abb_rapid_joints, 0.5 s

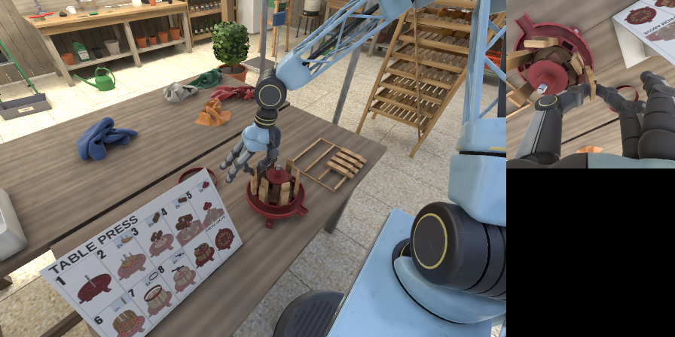R joints 63 38 65 127 -46 40 -25, 570 -64 202, 7 11 -99, 54 83 13, 2, tips 0 -12 175, 30 95 176, 0 13 177, -30 102 174. Torso joints 553. Camera 219 372 744, 46 -55 -70, -76 -65 2
MoveAbsJ [63.1,38.4,64.6,127.2,-46.3,39.7,-24.8], vmax, fine, tool0;
g_MoveTo 2.0;
Set_thumb [0.0,-11.8,174.9];
Set_index [30.3,94.6,176.4];
Set_middle [0.0,13.5,177.2];
Set_ring [-30.3,101.7,174.1];
Set_torso [553.5];

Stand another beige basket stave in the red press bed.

MoveAbsJ [65.6,38.6,64.8,128.3,-46.4,38.7,-26.6], vmax, fine, tool0;
g_MoveTo 0.0;
Set_thumb [0.0,13.2,161.8];
Set_index [30.3,94.5,176.5];
Set_middle [0.0,-26.5,153.2];
Set_ring [-30.3,107.6,169.8];
